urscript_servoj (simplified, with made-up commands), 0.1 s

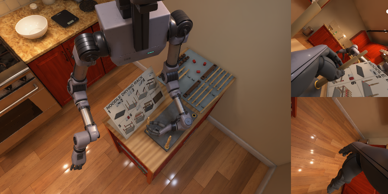R joints -17 23 97 -5 -69 0, 299 -495 46, -40 -46 -79, 91 -8 -41, 96, tips 15 -12 123, 26 105 124, 5 106 125, -16 106 122, -40 102 103. L joints 2 -5 75 85 -98 -14, 293 -24 132, -72 -69 1, -69 72 -2, 10, tips 15 -35 124, 22 -60 125, 5 -60 124, -12 -43 56, -28 -40 51. Torso joints 692. Base. Camera 688 -205 1204, -47 19 -86, 36 93 0
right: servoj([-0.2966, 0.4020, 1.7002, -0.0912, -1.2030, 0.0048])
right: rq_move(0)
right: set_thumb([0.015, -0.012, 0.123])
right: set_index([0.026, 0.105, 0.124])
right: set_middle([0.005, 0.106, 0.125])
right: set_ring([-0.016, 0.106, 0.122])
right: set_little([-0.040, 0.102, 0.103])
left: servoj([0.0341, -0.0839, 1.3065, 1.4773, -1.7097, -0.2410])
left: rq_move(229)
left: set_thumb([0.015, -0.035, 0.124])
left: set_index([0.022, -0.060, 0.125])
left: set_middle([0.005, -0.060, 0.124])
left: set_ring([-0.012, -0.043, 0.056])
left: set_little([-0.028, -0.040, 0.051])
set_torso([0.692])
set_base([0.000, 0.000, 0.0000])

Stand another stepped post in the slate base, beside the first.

left: servoj([0.0366, -0.0841, 1.2965, 1.4739, -1.7079, -0.2496])
left: rq_move(255)
left: set_thumb([0.019, -0.058, 0.115])
left: set_index([0.021, -0.047, 0.120])
left: set_middle([0.005, -0.050, 0.120])
left: set_little([-0.027, -0.039, 0.051])
